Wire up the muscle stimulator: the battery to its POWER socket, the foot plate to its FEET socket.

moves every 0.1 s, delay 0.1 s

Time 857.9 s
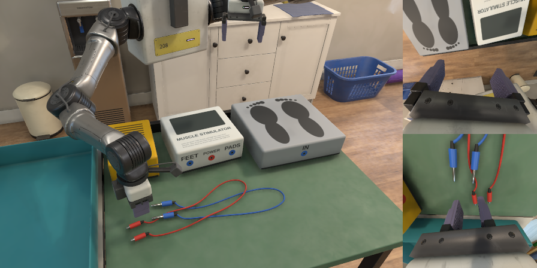C538 R464651369500600500547500412032e410615429 L532580468497600498400497505094e588555526

Re497495499
Re494487497
Re493484497
Re494484497
R500500500e495483497
Re497485497
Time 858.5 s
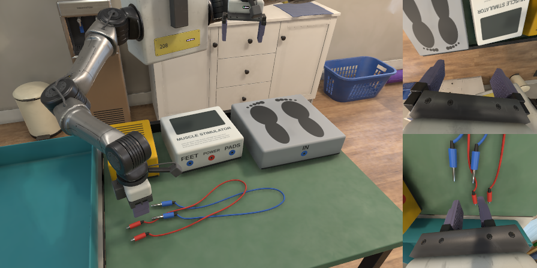C538 R464651369500600500547500412032e408609428 L532580468497600498400497505094e588555526

Re497486498
hold
hold
hold
R498508495
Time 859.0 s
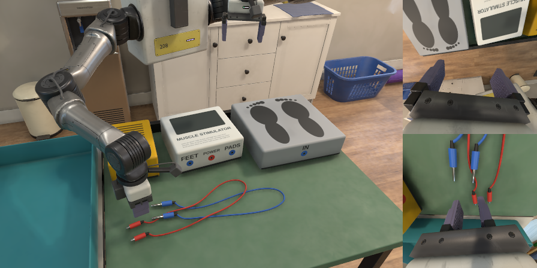C538 R464651369500600500547500412032e406604427 L532580468497600498400497505094e588555526

R496517490
R497524492
R499527496499500500468
R500524499
R499516500
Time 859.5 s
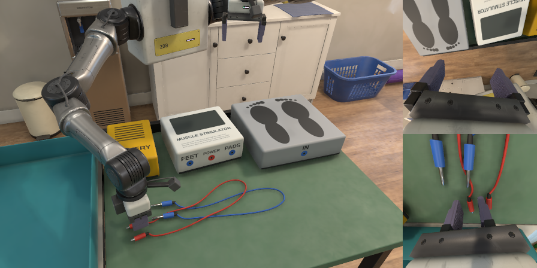C538 R463662365500600500547500412032e409607427 L532580468497600498400497505094e588555526

R499507500
hold
R500501499
hold
hold
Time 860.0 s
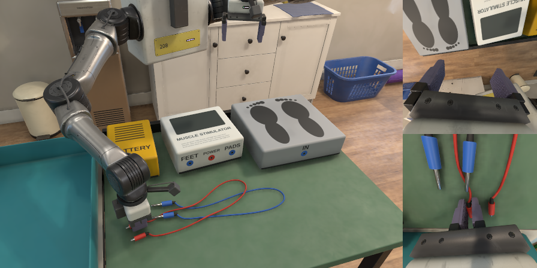C538 R463665365500600500547500412011e410609427 L532580468497600498400497505094e588555526

hold
R497495509 L493510497498501500460
R494488518 L485521494495502500460
R494480525499505499500 L477531491492502501460
R501474527498512498500 L472537489491503501500
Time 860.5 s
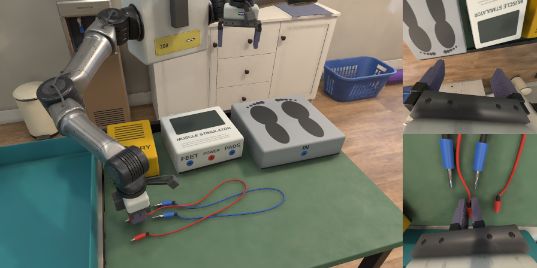C538 R461661370500600499546499411011e405608428 L528586466497600493400498506094e588557524

R514473523495519496500 L471540488490503501500
R525476516492524493500 L471540488490503501464
R533484513490527491500 L471540488490504501500
R537492512490527491500 L470540488490504501500
R539498512492527490500 L470540488490503501500
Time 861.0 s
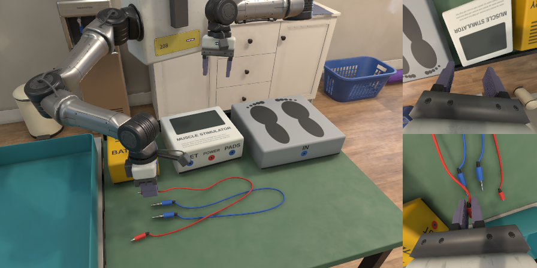C538 R472650381508598484507484402011e397606429 L512608459495597476401498513055e584567516

R540500512495527490500 L471539488490503501500
R540501513498527490500 L471539488490503501500
R540501514501527492500 L472539489490503501500
R540502515505527494500 L475538490490503501500
R539502516508527496500 L478535491491503501500
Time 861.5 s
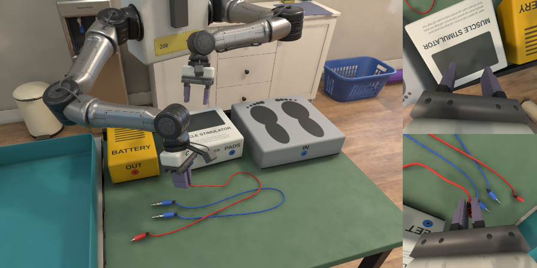C538 R493650388513596474456482412011e409611428 L497629453491591459402499519050e576580507

R538502516510527498500 L484527493493502501500e489516492
R536502517512527500500 L490518495496501501500e494510496
R532505521513526501500 L496512497498501500500
R526507525512525502500 L499510499
R514510526510522503500 L500507500
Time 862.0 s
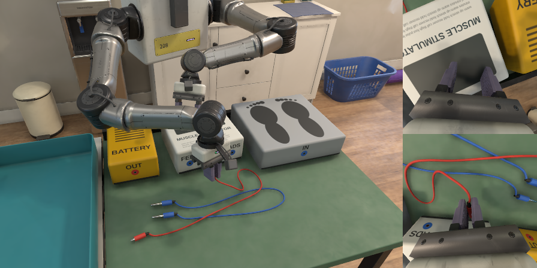C538 R512652398505599490419498442011e431614428 L490640450489587451402500522050e570589503

R505510524507518502500 L500509501
R498509518504513501500
R497507513503508501500
R498503507502504501500
hold
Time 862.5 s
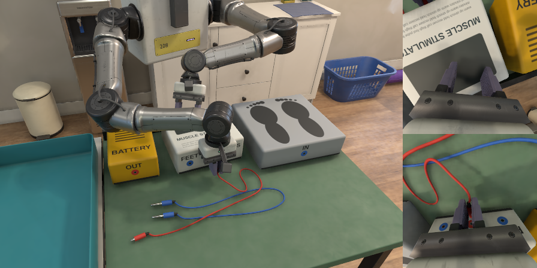C538 R514656407500600500406500465011e435619430 L490640450489586451402500522050e571589504

hold
R499500501
hold
hold
R499501502
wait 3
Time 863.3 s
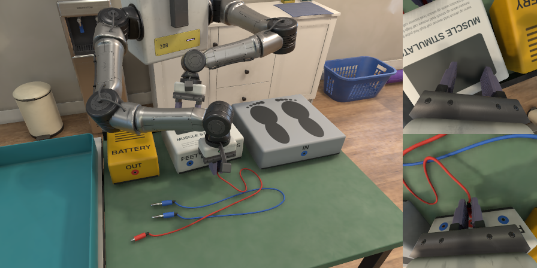C538 R514656408500600500406500465011e435619430 L490640450489586451402500522050e571589504

R500500506
R500500510
R499500510
R498500508
R497501509
R496501511
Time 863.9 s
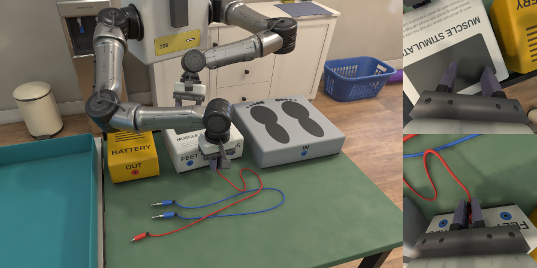C538 R514656411500600500406500465011e435620430 L490640450489586451402500522050e571589504

R495502512502500500500
R495503513503499501500
R495503513
R496502512
hold
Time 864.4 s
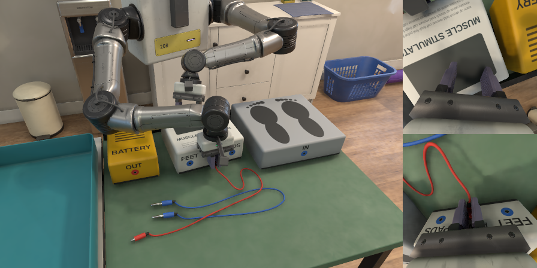C538 R513656414500600500406501465011e432621430 L490640450489587451402500522050e570589503

hold
R497502508501500501500
R498501504500500500500
R499501502
R500501499
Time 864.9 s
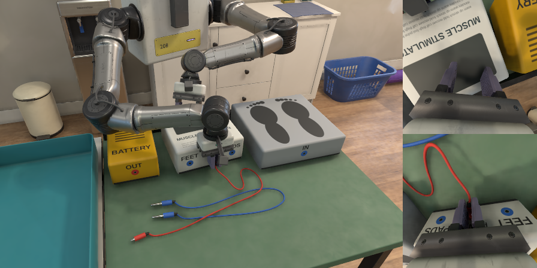C538 R513656414501600499406500465011e432621430 L490640450489587451402500522050e571589503

hold
hold
R500500500499500499521
R499500500
hold
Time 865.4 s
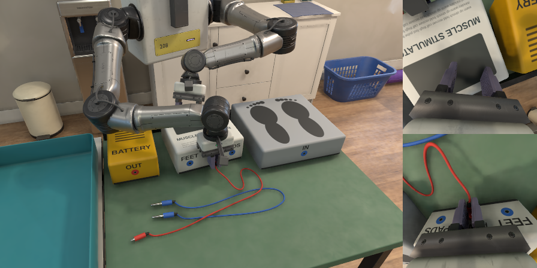C538 R513656414501600500406501465011e433621430 L490640450489586451402500522050e571589504

hold
hold
hold
hold
hold
R500489499 L498501500
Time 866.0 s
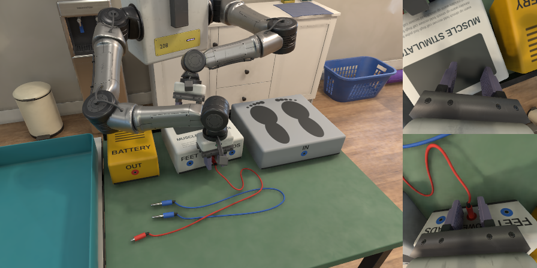C538 R513656413501600499406501465032e432621430 L490640450489586451402500522050e571589504

R499478494499497500500 L497493499
R494473484495487499500 L495482498
R488476475491478498500 L496474497
R482485468487474497500 L495473497
R477495465485473496500 L495476499
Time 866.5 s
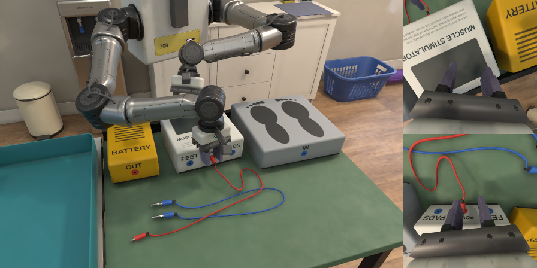C538 R509645406505599491417499445032e430614428 L489632449489587451402500522050e569586503

R473502465484472498500 L496482499
R472504466485472500500 L497488499
R472505465487472503500 L499493499
R470505465490472506500
R470506466495472508500
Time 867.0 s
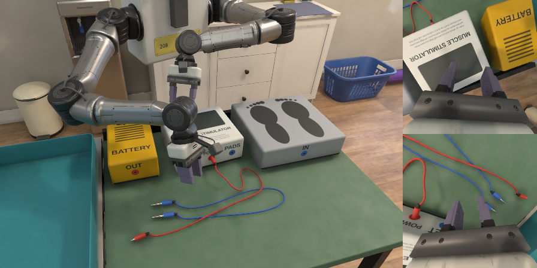C538 R495646387515594470455480413032e413611427 L487625449489587451402500522050e568580502

R470505467500472510500
R470505468505472512500
R471505469508472513500
R472506471511472512500
R473505473512473510500
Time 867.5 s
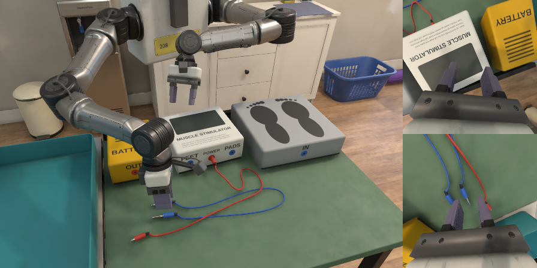C538 R479649369509598483508483402032e409606427 L487625449489587451402500522050e568580502

R475504476510477508500
R479503480508480506500
R485502485505485504500
R490502489502490502500
R495501494500495501500
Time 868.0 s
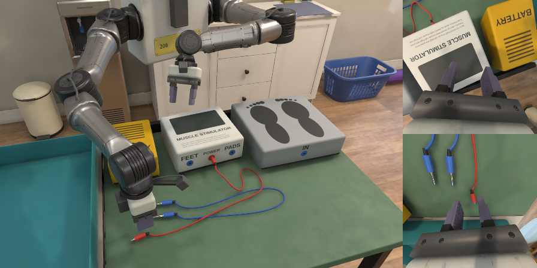C538 R468651358500600500544500410032e420602425 L487625449489587451402500522050e568580502

hold
hold
R500501500500500500500
hold
R500500500
hold
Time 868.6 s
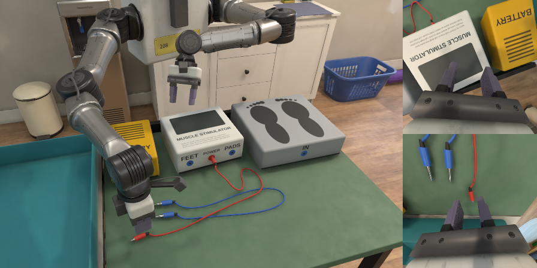C538 R467651357500600500546500411032e421602425 L487625449489587451402500522050e568581502

hold
R501500500
R501500499
hold
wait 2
R500509500
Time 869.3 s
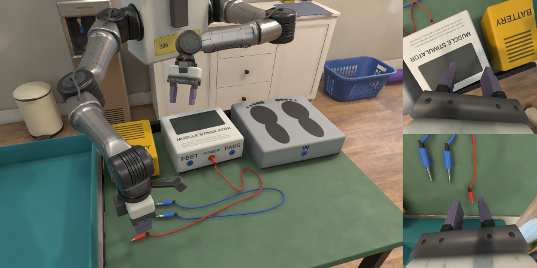C538 R467651357500600500546500411032e422602425 L487625449489587451402500522050e568581502

R500519500
R500526500500499500500
R499527499500499500468
R500522499
R500515499
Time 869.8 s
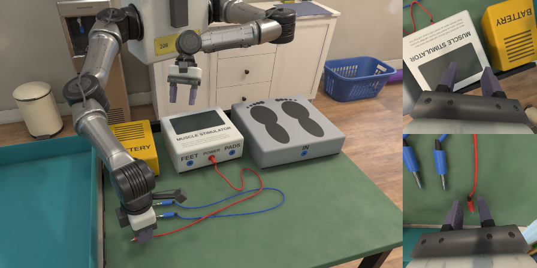C538 R467662357500600500547501412032e424606425 L487625449489587451402500522050e568581502

R500508500
hold
R500500500
hold
R500500500
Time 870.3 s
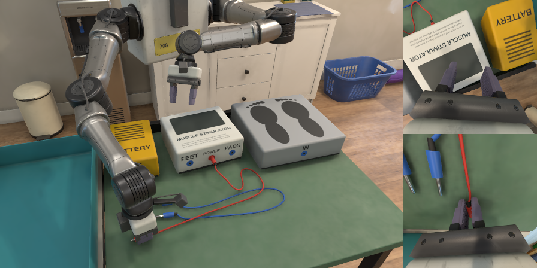C538 R467665357500600500547500412010e425608426 L487625449489587451402500522050e568581502

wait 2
R500488501 L490502496499501501500
R501476503500502500500 L478503491497503501500e484502491
R500467505500511500500 L466505486495505502500e475504487
R501465507500522500500 L460506483495506502500e471506486
R502464510500530500500 L457507482495507502500
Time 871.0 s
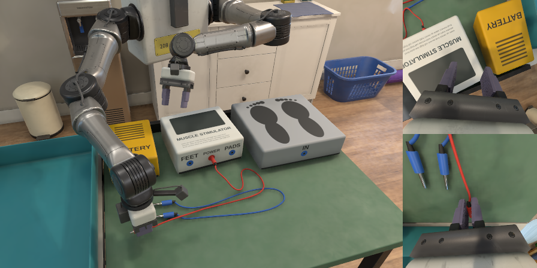C538 R468656358500600500541500409010e422604425 L479626445486585448403500526050e562582499

R503466513500533500500 L457507482494507502500
R502470519500533500500 L458510483494506502500
R501475525500533500500 L460514484494506502500
R500483531500534499500 L465518486494506503500
R499491535501534499500 L472521489495506502500
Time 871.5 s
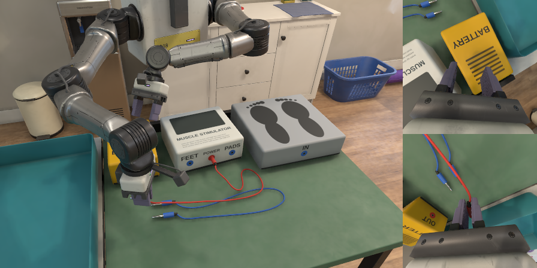C538 R469639366499600499484499401010e412599425 L457631436477579443407500537050e543588492

R498500537501534500500 L482519493496504501500
R496506536501534500500 L489514496497503501500
R492514532501534500500 L496512498
R488521526501534500500 L499510499
R485527516500534500500 L500507500
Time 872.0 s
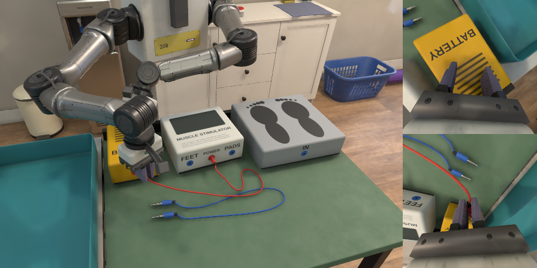C538 R466639385500600500429499430010e398602428 L447640432471574440410500544050e536595491

R483529509500532499500 L500508500
R484527505497524498500
R486523505495515498500 L500509500
R489517507499508500500
R492511507504503501500
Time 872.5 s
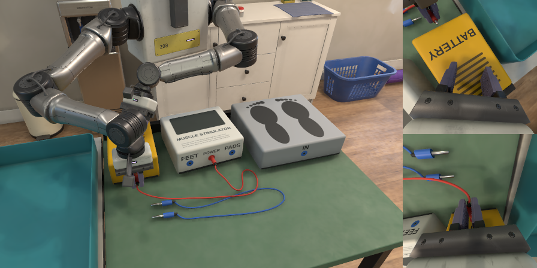C538 R458653390501600496404500472010e387607433 L447640432470574439410500544050e536596491

R496506504504500501500
hold
hold
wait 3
R499500502
hold
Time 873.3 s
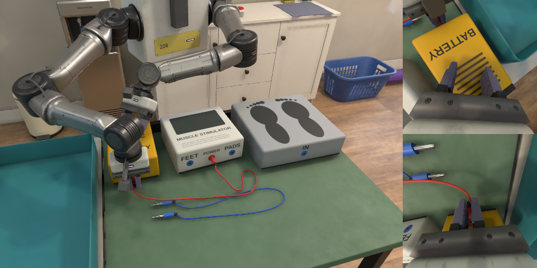C538 R456656392500600500404500474010e386608434 L447640432470574439410500544050e536596491

hold
R500501501
hold
R501500502
R502500504501500500500
R504501507
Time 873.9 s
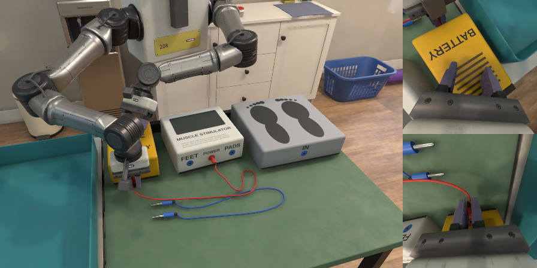C538 R456656392500600500404500474010e386608434 L447640432470574439410500544050e536596491

R503501508
R500501508
R497500509
R497500511501501501500
R497502512502501501500
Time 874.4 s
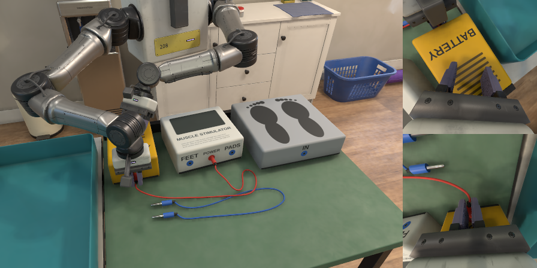C538 R457656396500600500403500474010e385608435 L447640432470574439410500544050e536596491

R497502514503500501500
R497502514
R498502512
R498502512
hold
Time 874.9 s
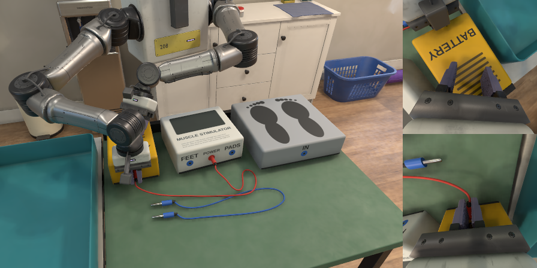C538 R456656398500600500403500474010e383608435 L447640432470574440410500544050e536596491

hold
R499502508502500500500
R500501504501500500500
R500501501
R501501499
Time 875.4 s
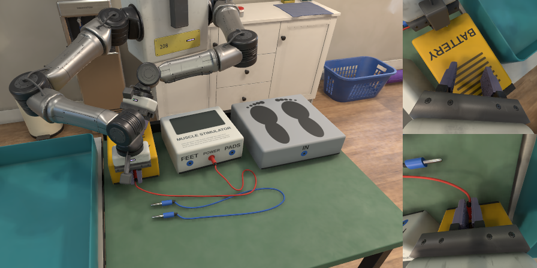C538 R456656398500600500403500474010e383608435 L447640432470574440410500544050e536596491

hold
R501500498
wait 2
R501500499499500500522
R500500500
hold
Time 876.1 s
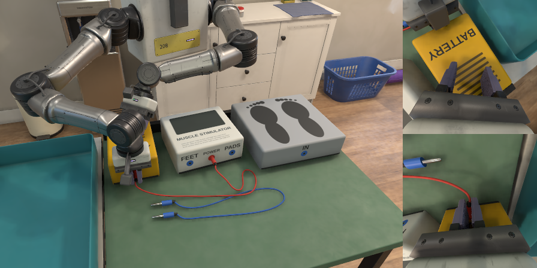C538 R456656398499600501403499474010e384608435 L447640432470574439410500544050e536596491

hold
R500501501
hold
hold
hold
R501490499 L505498501501498500500e503493500
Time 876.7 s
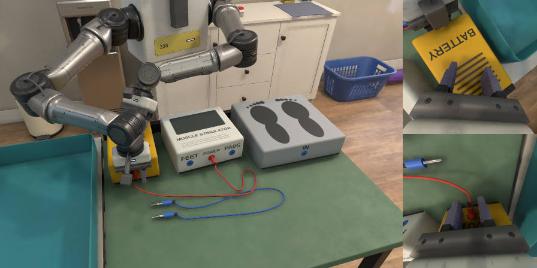C538 R456656397499600500403499474032e384608435 L447640432470574439410500544050e536596491

R502481496500497500500 L511486503501496500500e510486501
R503479493500486500500 L525471506500494500500
R504482491500475500500 L539464509500492500500
R507486489500468500500 L551468514500491500500
R510492487500465500500 L557476521500490500500
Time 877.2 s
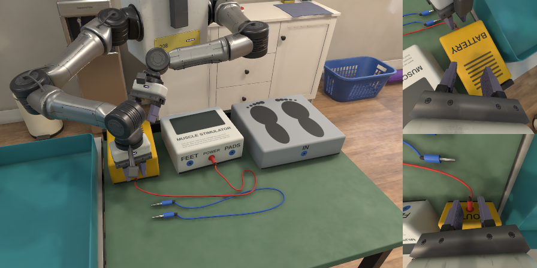C538 R457647394499600500413499451032e386606433 L460629435476574437406499535050e545589492

R512498485500465500500 L559483528500490500500e553486522
R513502484500465500500 L559488533500490499500e550486525
R513504485500465499500 L558492536500490499500e551492529
R513507486500465500494 L555494539501490500500e549494532
R513508486500466500500 L553495540501491500500e544495534
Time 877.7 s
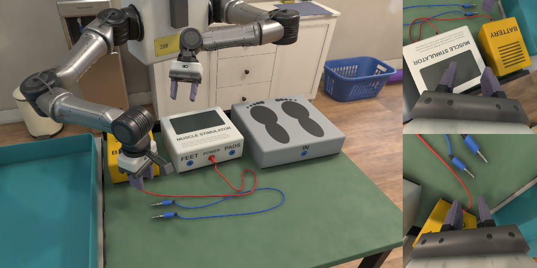C538 R464647386500600500461500408032e394605430 L491621452488574434402500517050e572582504

R513508487500467500500 L550497539500491500500e542496536
R511506489500471500500 L543498535500492500500e533497533
R508506491500477500500 L534499529501493500500e528498529
R505504493500484500500 L524499520501495500500
R504502495500489499500 L515499513
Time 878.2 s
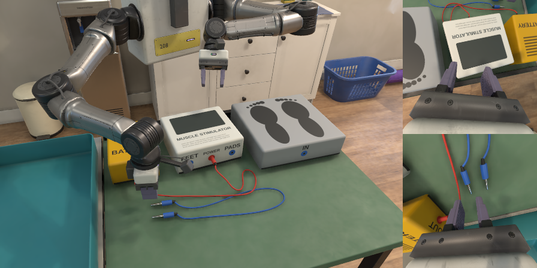C538 R470651380500600500512500401026e403606428 L513619470497574433400499503050e592580522

L508500506500499499500
R500501499499499500500 L503501502
L500501500500499500500
R499500500500500500500
hold
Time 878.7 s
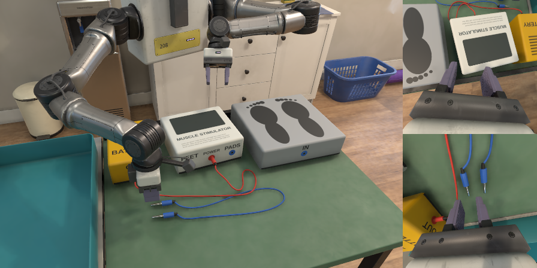C538 R471651379500600500519500402026e404606427 L516619472499574433400500501050e595580526

R500501500
R500509500500499500500
R500518501
R500524501500499501500
R500525500
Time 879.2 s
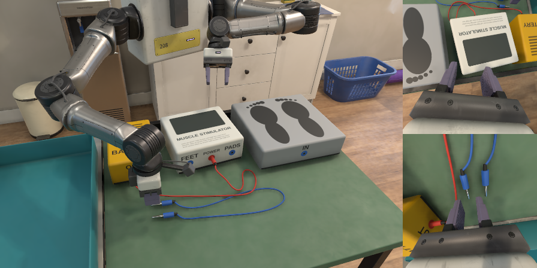C538 R471656379500600500520500402026e404607428 L516619472499574433400500501050e595580526

R502519500
R505513502
R510507503
R514504504
R517502504
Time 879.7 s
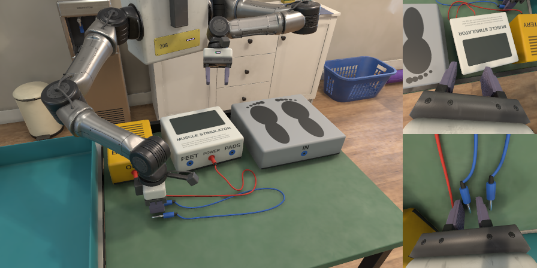C538 R473664380499600500520500402026e407611428 L516619472499574433400500501050e595580526

R518501505
R515501504
R510501503500500500474
R505500502
R503500501
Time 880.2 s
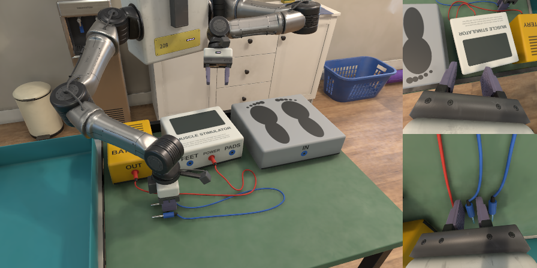C538 R481665382499600500520500402026e413612428 L516619472499574433400500501050e595580526

R502500501
hold
hold
hold
hold
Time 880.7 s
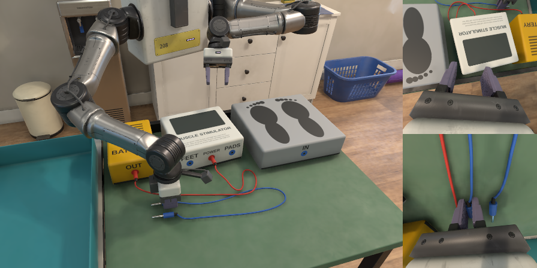C538 R481665383500600500520500402013e414612428 L516619472499574433400500501050e595580526

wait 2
R500491499
R501481498500501499500
R506473491495504496500
R511472484490508494500
R517477478487511492500
R521484473486512491500
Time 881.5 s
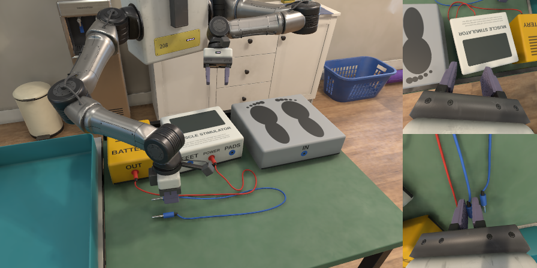C538 R484655379504600493514492401012e413608427 L516619472499574433400500501050e595580526

R521490474488511492500
R518493479490509494500
R512496485492506496500
R508497490495504497500
R503499495498502498500
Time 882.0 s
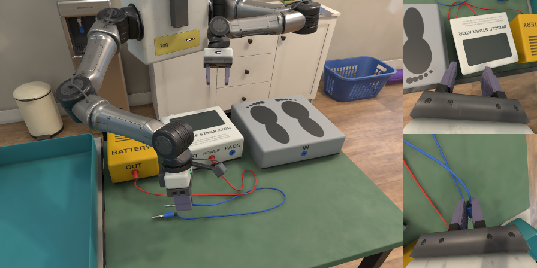C538 R493649367513595472494472404012e419607426 L516619472499574433400500501050e595580526

hold
hold
hold
B501504501
B505514502
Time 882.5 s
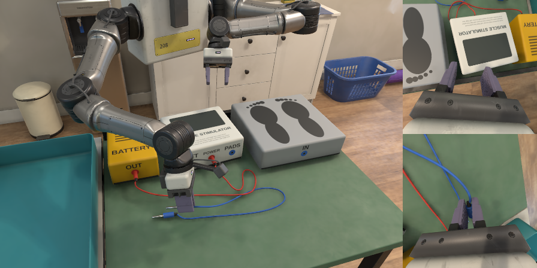C538 R494649366515594470492471405012e420608426 L516619472499574433400499501050e595580526

B510528505
B514541508
B517551510
B519555510
B519554510
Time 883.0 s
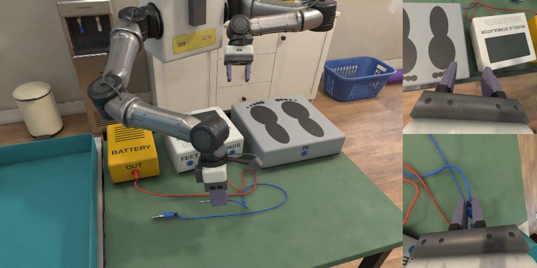C538 R519649372515594470494471405012e439608430 L538619479501574433400500499050e612580533

B517548509
L499500500 B514538507
B510526505
B505512502
hold
